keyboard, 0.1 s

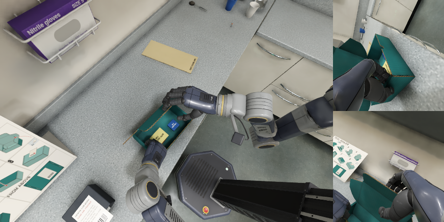R 49 440 189, -59 81 0, -75 -55 35, 50, tips 15 14 124, 21 78 125, 4 80 125, -12 81 121, -27 82 109. L -23 636 94, -36 88 31, -66 0 -76, 3, tips 13 -36 124, 21 -54 124, 4 -54 125, -13 -54 121, -28 -52 109. Base. Camera 694, 6 91 40, 100 -6 0

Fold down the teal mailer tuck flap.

R> a10 r4 w5 k2 e2 l2 x6 thumb 1 5 -1 index 0 -3 0 middle 0 -1 0 ring 0 -1 0 L> x3
